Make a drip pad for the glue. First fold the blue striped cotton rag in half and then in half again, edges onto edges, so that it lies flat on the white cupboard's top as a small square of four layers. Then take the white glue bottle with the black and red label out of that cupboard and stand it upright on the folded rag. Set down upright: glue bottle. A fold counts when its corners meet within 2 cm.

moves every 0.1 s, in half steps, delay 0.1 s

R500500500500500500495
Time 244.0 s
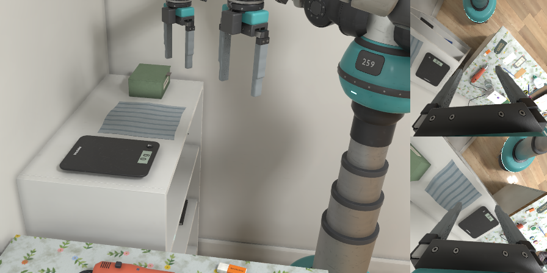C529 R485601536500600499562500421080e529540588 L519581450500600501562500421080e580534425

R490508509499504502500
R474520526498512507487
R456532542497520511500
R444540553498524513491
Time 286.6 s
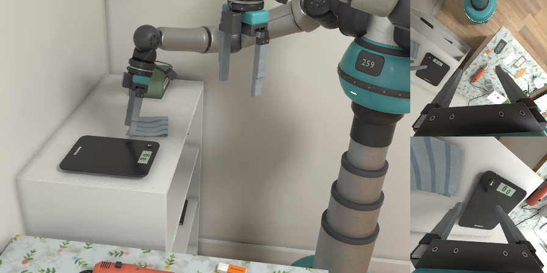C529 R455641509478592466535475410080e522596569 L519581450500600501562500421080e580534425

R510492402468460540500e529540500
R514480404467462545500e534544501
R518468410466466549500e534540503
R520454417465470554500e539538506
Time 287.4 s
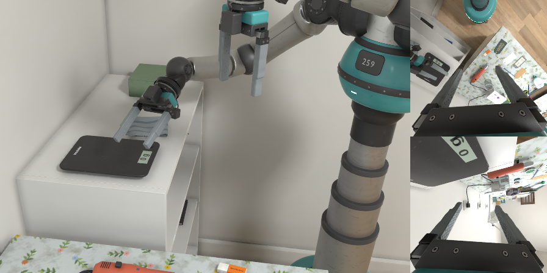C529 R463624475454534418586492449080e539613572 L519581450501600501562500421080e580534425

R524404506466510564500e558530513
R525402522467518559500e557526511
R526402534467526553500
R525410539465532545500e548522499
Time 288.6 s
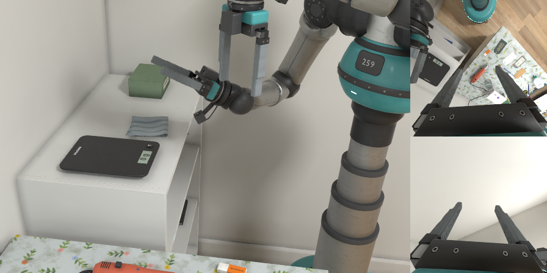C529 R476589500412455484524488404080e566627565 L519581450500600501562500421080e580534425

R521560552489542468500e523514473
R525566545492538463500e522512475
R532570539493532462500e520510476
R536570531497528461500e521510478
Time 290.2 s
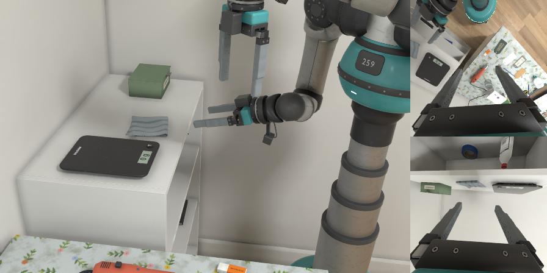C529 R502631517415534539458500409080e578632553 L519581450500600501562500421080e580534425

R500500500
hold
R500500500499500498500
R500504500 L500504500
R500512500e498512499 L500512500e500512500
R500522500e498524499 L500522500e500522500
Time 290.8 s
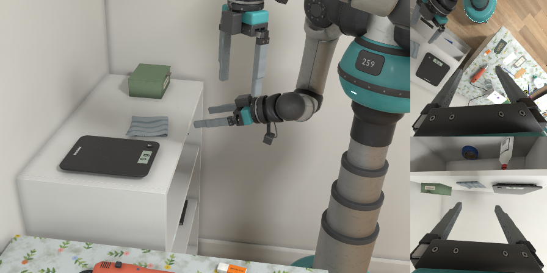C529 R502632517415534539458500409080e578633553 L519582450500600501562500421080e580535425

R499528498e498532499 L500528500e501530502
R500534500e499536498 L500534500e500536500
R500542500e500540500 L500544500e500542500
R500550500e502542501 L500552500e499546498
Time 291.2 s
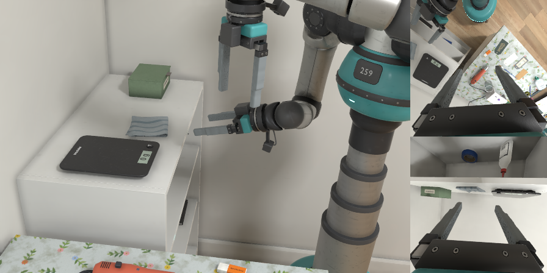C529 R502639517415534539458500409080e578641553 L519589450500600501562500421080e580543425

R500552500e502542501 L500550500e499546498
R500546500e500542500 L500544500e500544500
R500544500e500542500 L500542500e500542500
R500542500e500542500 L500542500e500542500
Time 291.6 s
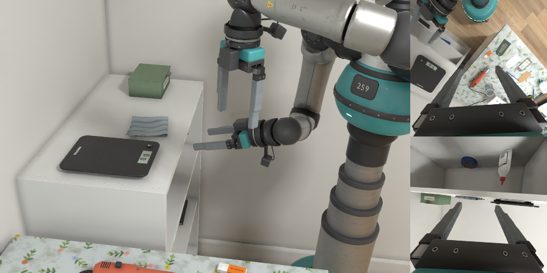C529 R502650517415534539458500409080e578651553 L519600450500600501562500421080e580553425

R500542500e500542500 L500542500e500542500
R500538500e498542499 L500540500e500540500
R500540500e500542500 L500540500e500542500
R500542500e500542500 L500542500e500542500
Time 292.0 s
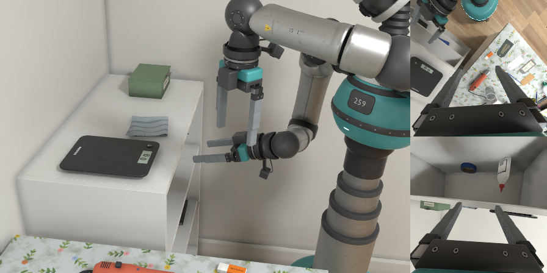C529 R502659517415534539458500409080e578660553 L519609450500600501562500421080e580562425

R500542500e500542500 L500542500e500542500
R500542500e500542500 L500542500e500542500
R500544500e500542500 L500542500e500542500
R500540500e500542500 L500540500e500542500
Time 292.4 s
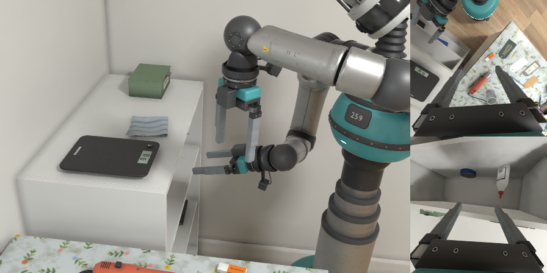C529 R502668517415534539458500409080e578669553 L519619450500600501562500421080e580572425

R500540500e500540500 L500540500e500540500
R500538500e500540500 L500540500e500540500
R500540500e500540500 L500540500e500540500
R500540500e500540500 L500540500e500540500
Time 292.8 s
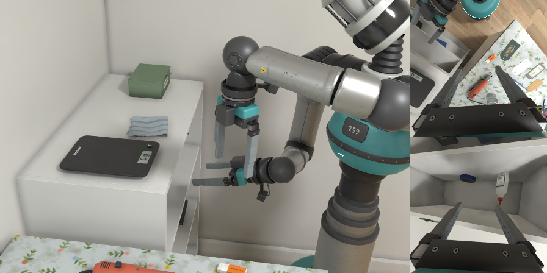C529 R502677517415534539458500409080e578678553 L519628450500600501562500421080e580581425

R500540500e500540500 L500538500e500540500
R500540500e500540500 L500540500e500540500
R500540500e500540500 L500542500e500540500
R500540500e500540500 L500540500e500540500
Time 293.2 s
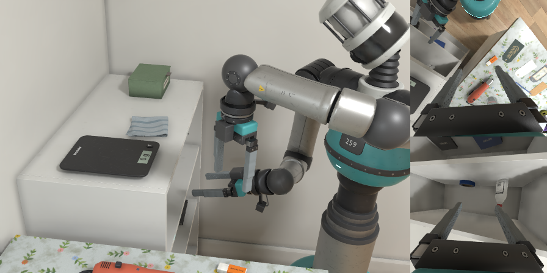C529 R502686517415534539458500409080e578687553 L519637450500600501562500421080e580590425

R500538500e499540498 L500538500e500538500
R500538500e500540500 L500538500e500538500
R500536500e499540498 L500536500e500538500
R500532500e497540497 L500530500e501536502
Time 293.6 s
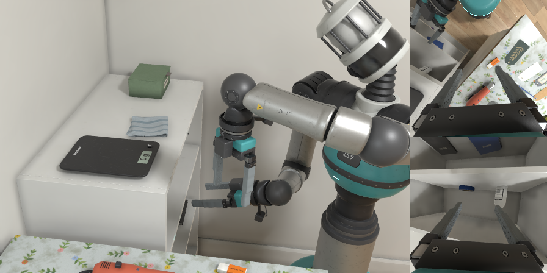C529 R502695517415534539458500409080e578696553 L519645450500600501562500421080e580598425

R500522500e497534497 L500522500e501528504
R500512500e499520498 L500512500e501516502
hold
hold
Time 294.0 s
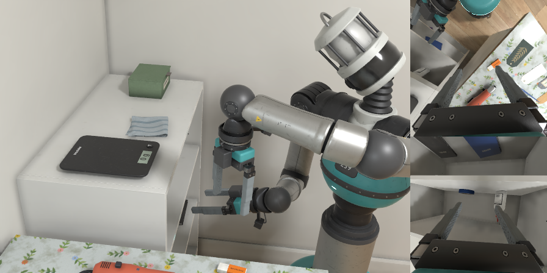C529 R502699517415535539458500409080e578701553 L519649450500600501562500421080e580602426

hold
hold
R476502494500496500500e504502493
R447502490500490500500e493502490 L500502500
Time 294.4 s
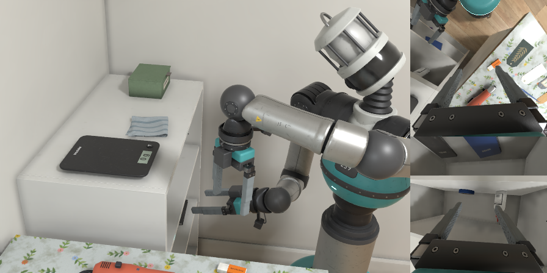C529 R500699517414534538459500409080e578701552 L519649450500600501562500421080e580602425

R425502486500486500500
R414502483500484500500
R407502481500482500500
R405504479500480500500
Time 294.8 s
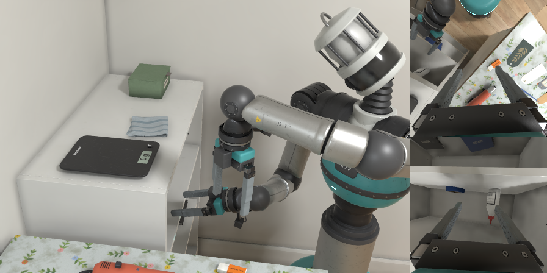C529 R482699513410534528470500405080e568700551 L519649450500600501562500421080e580602425

R403502480500480500500
R403502482500482500500
R411502486498486501500
R421502493498488501500
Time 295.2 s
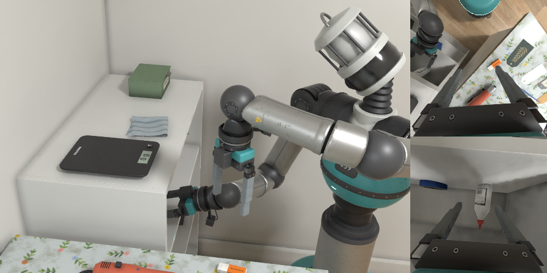C529 R461700509407534517482500402080e555697552 L519649450500600501562500421080e580602425

R437500499500492500500
R455500502
R476500503
hold
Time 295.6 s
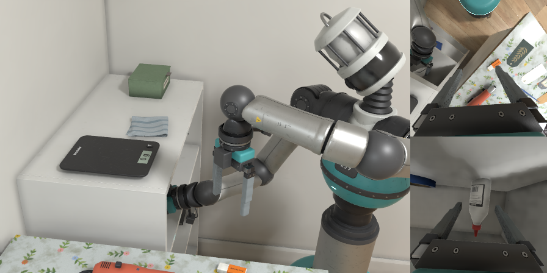C529 R450700509407534514486500401080e549694551 L519649450500600501562500421080e580602425

R500502500
hold
R498502501
R486500502
R470500504
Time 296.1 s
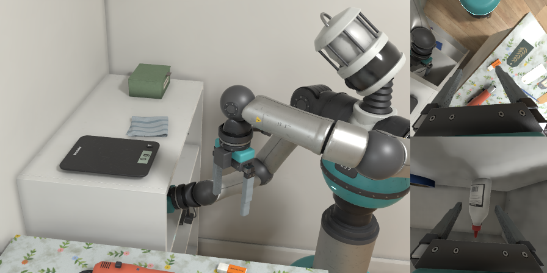C529 R450700509407534513486500401080e548694551 L519649450500600501562500421080e580602425

R460502505
R454500505
R452500505
R454502507
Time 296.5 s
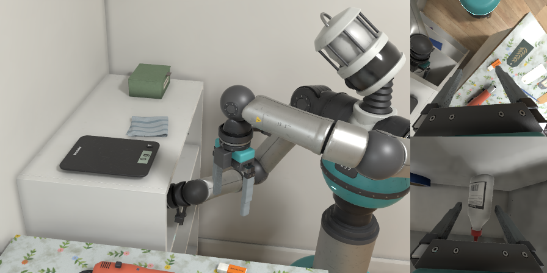C529 R440700510407534514485500401080e542691549 L519649450500600501562500421080e580602425

R462502505
R470500502
R484500501499500498500
hold
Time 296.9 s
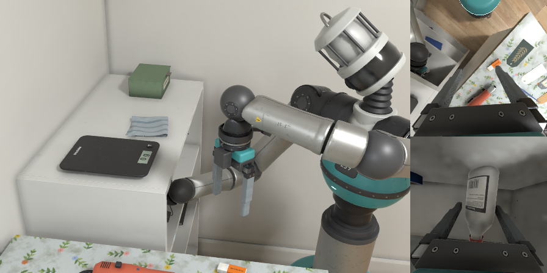C529 R433700511407534514486500401080e538689548 L519649450500600501562500421080e580602425

hold
R500500500500500500496
hold
R500500500500500500496
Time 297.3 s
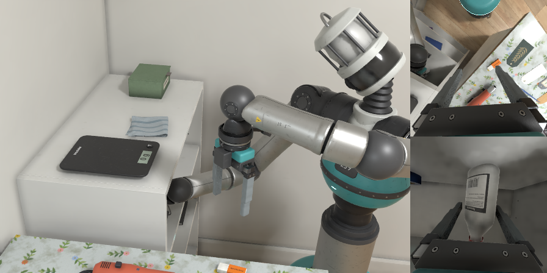C529 R432700511407535514485500401076e538689548 L519649450500600501562500421080e580602425

hold
R502500499500500500496
hold
R500500500500500500496
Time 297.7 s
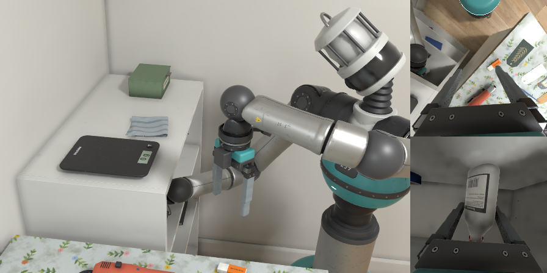C529 R433700511407535514485500401068e538689548 L519649450500600501562500421080e580602425

hold
R500500500500500500496
hold
R500500500500500500496
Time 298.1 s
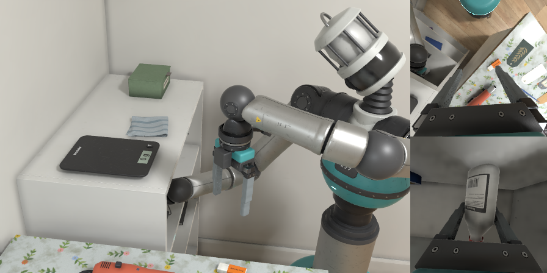C529 R433700511407535514485500401060e538689548 L519649450500600501562500421080e580602425

hold
R500500500500500500496
hold
hold
R500500500500500500506
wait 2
R508478498502498508500
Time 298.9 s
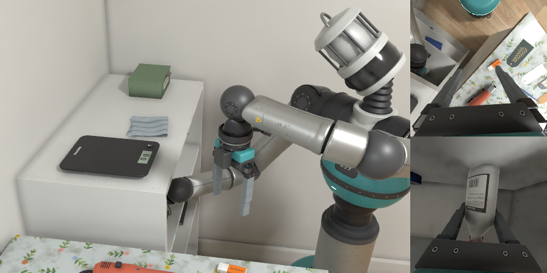C529 R433700511407535514485500401056e538689548 L519649450500600501562500421080e580602425

R520458496503498518500
R546450493504500520500
R573456488502500516500
R594472486501502510500
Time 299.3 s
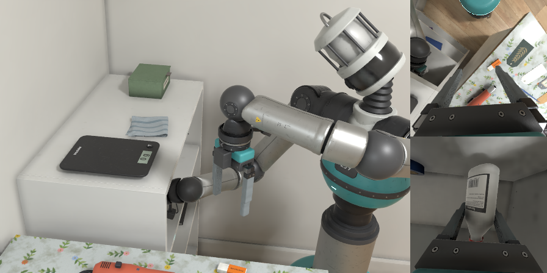C529 R442691510404523513486501401056e544692551 L519649450501600501562500421080e580602425

R602490492499504504500
R601498513499514498500
R600498536499524496500
R597500549496530495500
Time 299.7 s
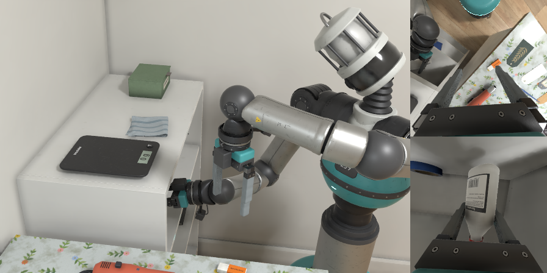C529 R465690512405523522477500403056e557697553 L519649450501600501562500421080e580602425

R597502556496532493500
R597502558497534490500
R597502558498534492500
R592502553496532493500e571510480
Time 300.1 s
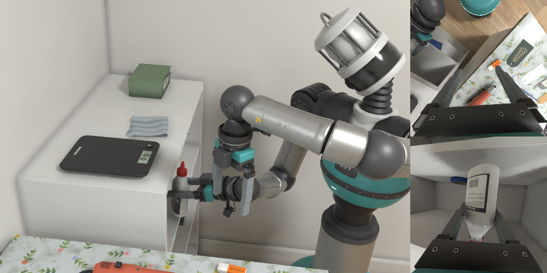C529 R486691525415529543455499411056e570700551 L519649450501600501562500421080e580602425

R585502549496530493500e587508463
R569500539498524494500e580504459
R549500528501518496500e553500475
R525500516e524500489
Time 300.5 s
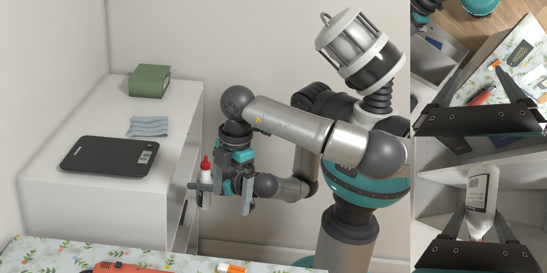C529 R501691533425534557440500420056e586701545 L519649450501600501562500421080e580602425

R510500506e508500498
hold
hold
hold
R500496500 L500496500
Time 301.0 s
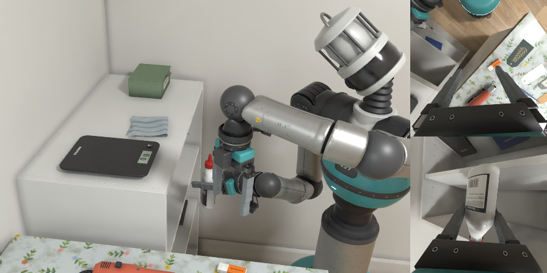C529 R502691534426534558439501421056e587701545 L519649450500600501562500421080e580602425

R500486500e498488499 L500488500e500486500
R500476500e498476499 L500478500e500476500
R499470498e499466498 L500470500e499468498
R499464498e499462498 L500464500e500464500
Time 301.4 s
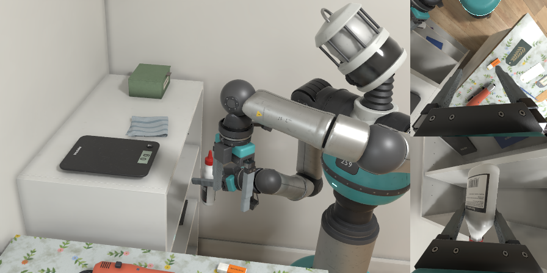C529 R502686534426534558439501421056e586697544 L519645450500600501562500421080e580598426

R500454500e497460497 L500456500e501458502
R500450500e496460495 L501450502e501456502
R500452500e496460495 L501452502e501458502
R500458500e498460499 L500460500e500460500
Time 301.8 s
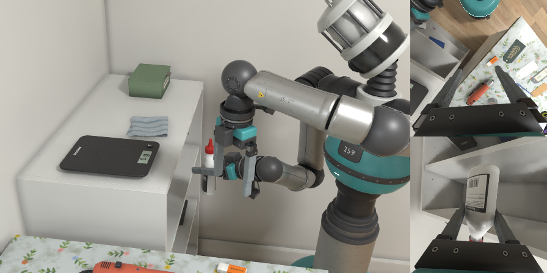C529 R502676534426534558439501421056e586688544 L519634450500600501562500421080e580588426

R500460500e500460500 L500462500e500462500
R500460500e500460500 L500460500e500460500
R502462501e500460500 L500462500e500462500
R502460499e499462498 L500462500e500462500
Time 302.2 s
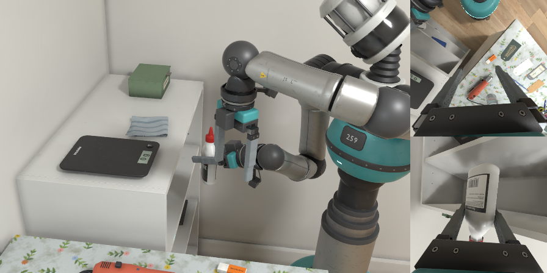C529 R502667534426534558439501421056e586679544 L519625450500600501562500421080e580579426

R500460500e499462498 L500462500e500462500
R500462500e499462498 L500462500e500462500
R500462500e500462500 L500464500e500462500
R500462500e498460501 L500464500e499462498
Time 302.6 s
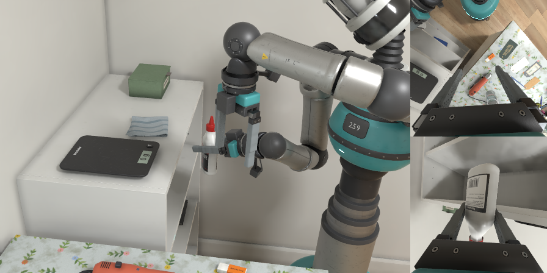C529 R502659534426534558439501421056e586671544 L519617450500600501562500421080e580571426

R500462500e500460500 L500462500e499462498
R500460500e499460498 L500460500e500460500
R500460500e499460498 L502460499e500460500
R500460500e500460500 L500462500e499462498
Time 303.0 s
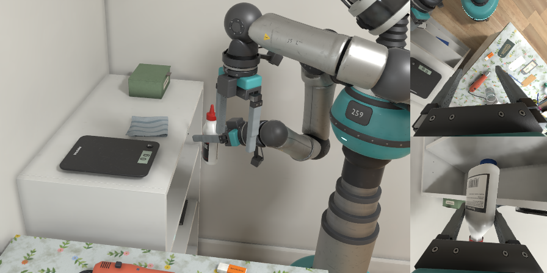C529 R502650534426534558439501421056e586662544 L519608450500600501562500421080e580562426

R502460499e500460500 L500462500e500462500
R502458499e498460499 L500460500e500460500
R500458500e498460499 L500458500e500460500
R500460500e499460498 L500460500e500460500
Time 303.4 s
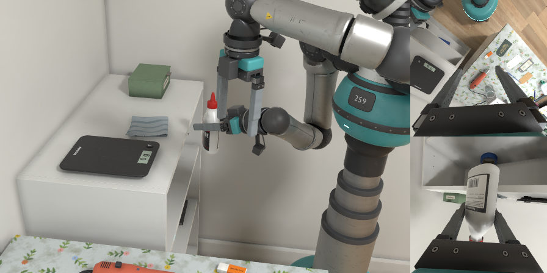C529 R502641534426534558439501421056e586653544 L519599450500600501562500421080e580554426

R500462500e500460500 L500464500e500462500
R500462500e500460500 L500462500e500460500
R500460500e499460498 L500460500e500460500
R500460500e499460498 L500460500e500460500
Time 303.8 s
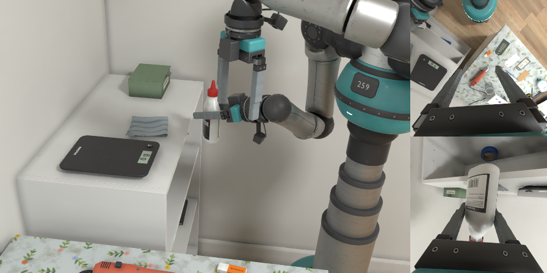C529 R502633534426534558439501421056e586645544 L519591450500600501562500421080e580545426

R500458500e498460499 L502460499e500460500
R500462500e500460500 L500464500e499462498
R500470500e503460503 L500470500e501466496
R502480499e503468503 L500480500e501474496
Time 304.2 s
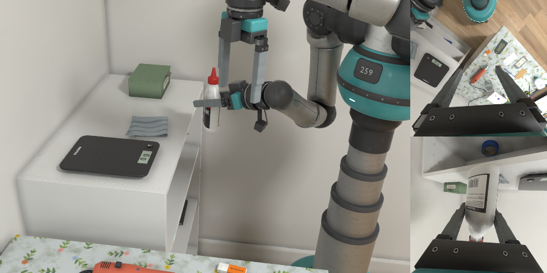C529 R502625534426534558439501421056e586636544 L519583450500600501562500421080e580536426

R502488499e501482502 L500490500e501486498
hold
hold
R473498508498498501500
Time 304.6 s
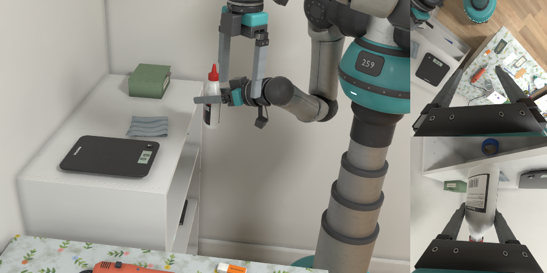C529 R502624534426534558439501421056e587634545 L519582450500600501562500421080e580535425

R446498515498496501500
R424500519500492500500 L500498500
R411500523500490500500
R405498525499488498500
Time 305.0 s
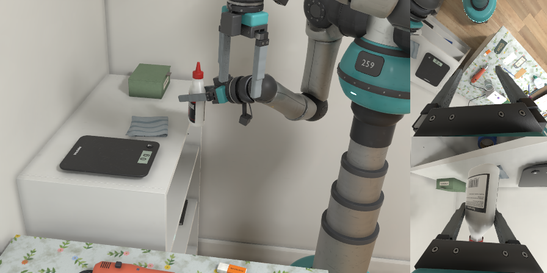C529 R487624538423534554443500418056e577634547 L519582450500600501562500421080e580535425

R403498525499488498500
R401498526498488501500
R405500525498490501500
R421512520500490500500
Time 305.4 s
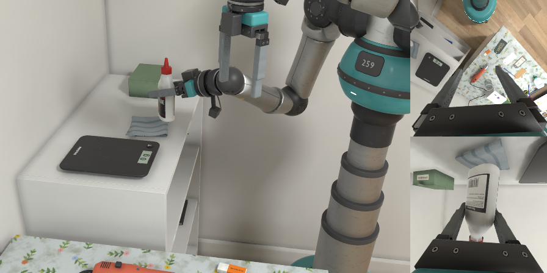C529 R465624544419535547449500414056e563632551 L519582450500600501562500421080e580535425

R440524515500492500500
R467532509
R490532503500498500500
R502520499
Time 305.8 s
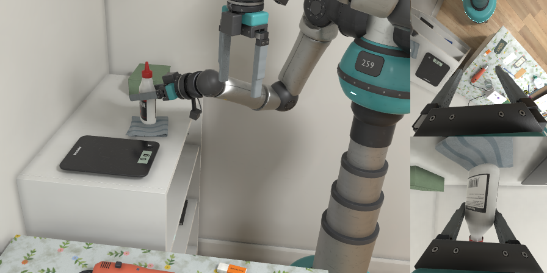C529 R457631546417534544453499412056e561630554 L519582450500600501562500421080e580535425

hold
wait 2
R499504498
R499508498
R500510500
